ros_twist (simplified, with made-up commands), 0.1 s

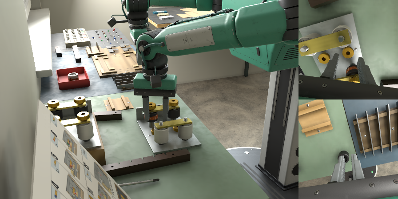R 497 -135 123, 0 1 -100, -19 -98 -1, 15. L 568 188 64, 0 0 -100, 85 -52 0, 40. Base. Camera 879 964 504, -32 -85 -42, -93 37 -3

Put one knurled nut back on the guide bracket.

right_twist: {linear: {x: 0.000, y: 0.000, z: 0.000}, angular: {x: 0.00, y: 0.00, z: 0.00}}
right_gripper: {position: 0.015}
left_twist: {linear: {x: 0.000, y: 0.004, z: -0.104}, angular: {x: 0.00, y: 0.00, z: 0.00}}
left_gripper: {position: 0.040}
cmd_vel: {linear: {x: 0.000, y: 0.000}, angular: {z: 0.00}}
